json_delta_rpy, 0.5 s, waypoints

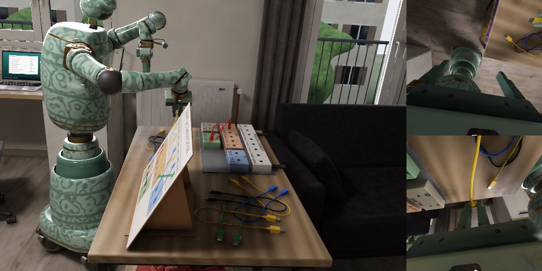R 498 -229 105, -6 50 -87, -99 -13 0, 14. L 345 -50 240, 0 0 -100, 0 -100 0, 110. Base. Camera 539 -1718 582, 5 93 -36, 100 -3 6

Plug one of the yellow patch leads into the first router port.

{"right": {"position": {"x": 72.8, "y": -10.4, "z": 38.1}, "rotation": {"roll": -20.1, "pitch": -2.7, "yaw": 26.7}, "grip": 0.00}, "left": {"position": {"x": 0.1, "y": 0.2, "z": 0.0}}}
